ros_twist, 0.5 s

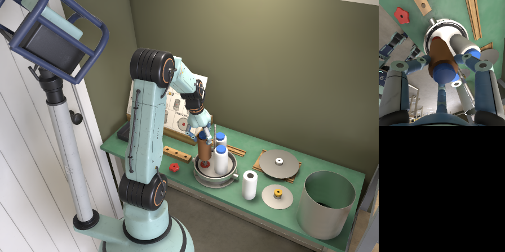R 397 -58 220, 5 -15 -99, 32 -93 16, 54, tips 0 -33 146, 31 18 147, -31 17 146. Base. Camera -605 -400 1203, 70 28 -65, 33 -94 -5

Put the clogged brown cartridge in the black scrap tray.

twist: {linear: {x: 0.014, y: 0.039, z: 0.133}, angular: {x: 0.00, y: 0.00, z: 0.00}}
gripper: {position: 0.039}
thumb: {thumb_x: 0.000, thumb_y: 0.000, thumb_z: 0.000}
index: {index_x: 0.000, index_y: 0.000, index_z: 0.000}
middle: {middle_x: 0.000, middle_y: 0.000, middle_z: 0.000}
cmd_vel: {linear: {x: 0.000, y: 0.000}, angular: {z: 0.000}}
